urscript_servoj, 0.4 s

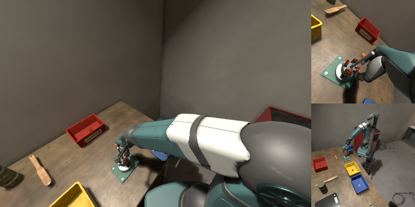R joints -48 -5 136 19 6, 307 303 1038, -12 -4 -99, 72 68 -11, 20, tips 15 22 124, 15 71 125, 7 44 74. Torso joints 635. Base. Camera 25 165 1597, 77 -8 -64, -10 -99 0
servoj([-0.8387, -0.0916, 2.3740, 0.3230, 0.1064])
rq_move(202)
set_thumb([0.015, 0.022, 0.124])
set_index([0.015, 0.071, 0.125])
set_middle([0.007, 0.044, 0.074])
set_torso([0.635])
set_base([0.000, 0.000, 0.0000])

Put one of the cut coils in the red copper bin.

servoj([-0.8445, -0.0661, 2.4047, 0.2645, 0.1076])
rq_move(201)
set_middle([0.007, 0.044, 0.075])
set_base([0.000, 0.000, 0.0002])
